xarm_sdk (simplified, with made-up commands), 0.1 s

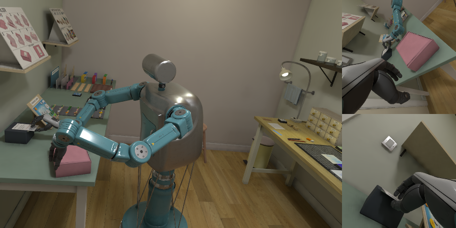R 711 -278 880, 77 -28 -57, 49 -32 81, 12, tips 15 33 124, 21 60 125, 4 61 125. L 648 206 938, 21 0 -98, -7 100 -1, 45, tips 15 -17 125, 21 -77 126, 4 -77 125. Base. Camera 733 1230 1570, -47 -81 -34, -88 44 16
right.set_servo_cartesian([711.4, -277.6, 880.0, 125.4, -6.4, 65.4])
right.set_gripper_position(110)
right.move_thumb(15.4, 32.8, 124.2)
right.move_index(21.1, 59.5, 125.5)
right.move_middle(4.1, 61.1, 125.1)
left.set_servo_cartesian([648.4, 206.4, 938.1, -179.3, 12.0, -176.0])
left.set_gripper_position(401)
left.move_thumb(14.9, -16.8, 124.6)
left.move_index(21.1, -76.8, 125.6)
left.move_middle(4.3, -77.5, 125.1)
base.move(0.0, 0.0, 0.0)

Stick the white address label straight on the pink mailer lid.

right.set_servo_cartesian([711.4, -277.4, 879.9, 125.4, -6.5, 65.4])
right.set_gripper_position(48)
right.move_thumb(15.4, 36.3, 124.2)
right.move_index(21.1, 54.5, 125.5)
right.move_middle(4.1, 56.1, 125.1)
left.set_servo_cartesian([648.2, 206.4, 938.1, -179.3, 12.0, -176.0])
left.set_gripper_position(400)
left.move_thumb(15.0, -17.0, 124.6)
left.move_index(21.6, -77.4, 125.2)
left.move_middle(4.3, -77.3, 125.0)
base.move(0.0, -0.2, 0.0)
